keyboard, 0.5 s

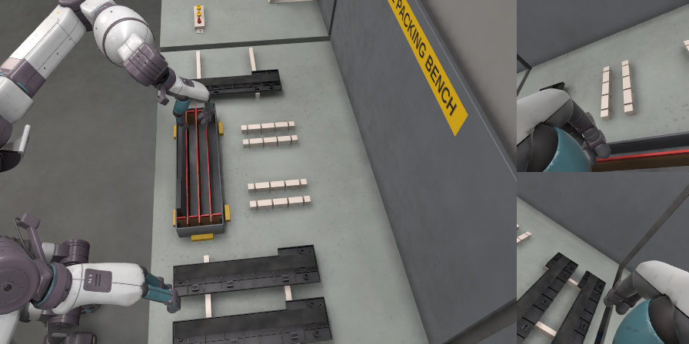R -226 747 235, 0 100 0, 99 0 11, 119, tips 21 -14 152, 30 130 154, 6 130 155. L -188 924 826, -10 99 -8, -86 -13 -50, 38, tips 21 -29 153, 30 -87 155, 6 -88 154. Base. Camera 1048, 0 82 57, 100 0 0

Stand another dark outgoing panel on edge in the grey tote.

L> d24 f4 w79 k6 q18 j8
